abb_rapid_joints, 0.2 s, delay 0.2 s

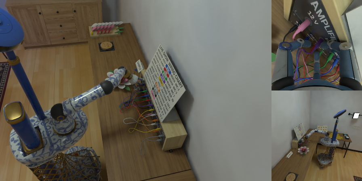R joints 10 71 55 69 76 -59 -27, 772 111 127, 62 -26 -74, -1 -95 32, 30, tips 0 -26 137, 17 10 136, -21 12 138. Torso joints 591. Base. Camera 28 -902 1430, 38 56 -74, 86 -51 5
MoveAbsJ [9.6,70.7,54.8,69.5,76.0,-59.5,-27.0], vmax, fine, tool0;
g_MoveTo 30.3;
Set_thumb [0.0,-25.9,137.4];
Set_index [16.5,10.1,135.9];
Set_middle [-20.9,12.2,137.9];
Set_torso [590.9];
Set_base [0.0,0.0,0.0];

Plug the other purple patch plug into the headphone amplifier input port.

MoveAbsJ [13.0,65.5,58.9,80.0,78.5,-63.6,-23.8], vmax, fine, tool0;
g_MoveTo 64.7;
Set_thumb [0.0,-37.1,138.8];
Set_index [40.0,23.1,139.5];
Set_middle [-32.9,19.2,139.9];
